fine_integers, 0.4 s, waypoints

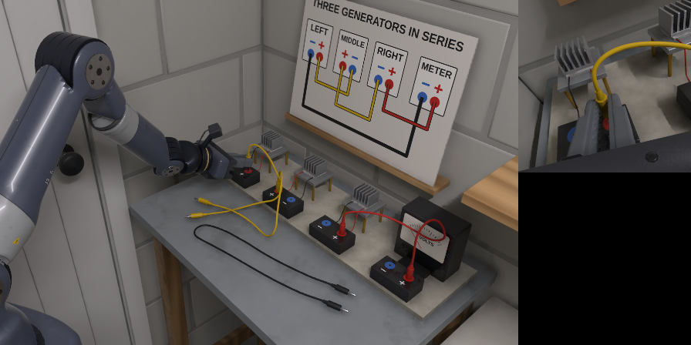R 706 -200 76, 75 -54 -39, -59 -81 -1, 11. Camera -298 -570 760, 79 26 -56, 32 -95 0
70639,-19984,7591,22546,-7354,14955,1057

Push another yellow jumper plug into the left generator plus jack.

70645,-19950,6731,22645,-7309,14896,46
